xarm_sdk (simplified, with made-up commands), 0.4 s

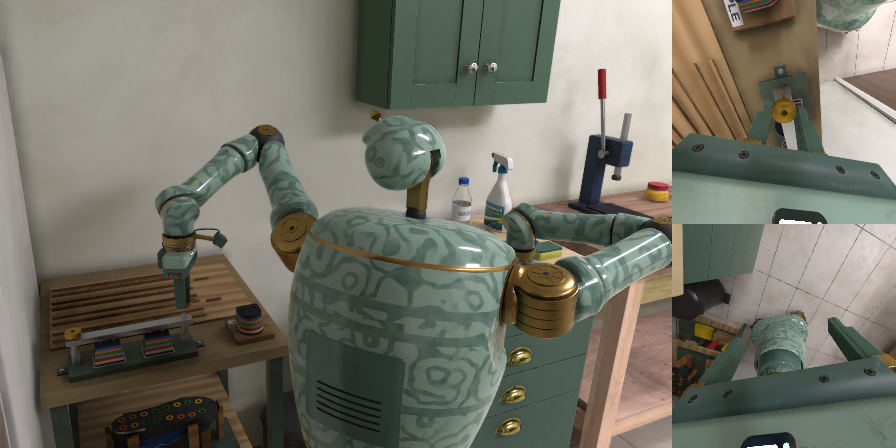R 432 -129 936, 0 0 -100, 0 -100 0, 110. L -10 480 980, -1 -1 -100, -86 -51 1, 30. Base. Camera -859 -369 1564, 83 46 -33, 49 -87 2
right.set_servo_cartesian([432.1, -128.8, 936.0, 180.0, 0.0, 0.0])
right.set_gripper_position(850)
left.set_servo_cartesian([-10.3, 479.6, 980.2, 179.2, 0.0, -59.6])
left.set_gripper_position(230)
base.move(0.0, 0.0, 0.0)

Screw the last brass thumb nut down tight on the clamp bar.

right.set_servo_cartesian([432.2, -128.9, 935.9, 180.0, 0.0, 0.0])
left.set_servo_cartesian([-11.3, 480.2, 966.3, 179.3, 0.1, -59.6])
left.set_gripper_position(140)
base.move(-0.1, 0.0, 0.0)
